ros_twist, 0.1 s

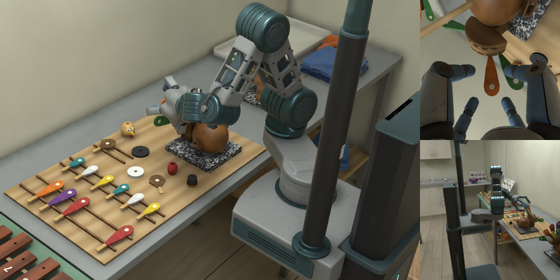R 515 17 197, 75 -46 -48, 46 88 -11, 76, tips 0 -49 157, 48 0 157, 0 46 157, -46 0 157. Base. Camera -516 1151 1114, 51 -66 -56, -76 -64 6

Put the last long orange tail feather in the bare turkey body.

twist: {linear: {x: -0.005, y: 0.101, z: 0.096}, angular: {x: 0.85, y: -0.06, z: -0.17}}
gripper: {position: 0.075}
thumb: {thumb_x: 0.000, thumb_y: 0.000, thumb_z: 0.000}
index: {index_x: -0.014, index_y: 0.000, index_z: 0.005}
middle: {middle_x: 0.000, middle_y: 0.000, middle_z: 0.000}
ring: {ring_x: 0.000, ring_y: 0.000, ring_z: 0.000}
cmd_vel: {linear: {x: 0.000, y: 0.000}, angular: {z: 0.00}}
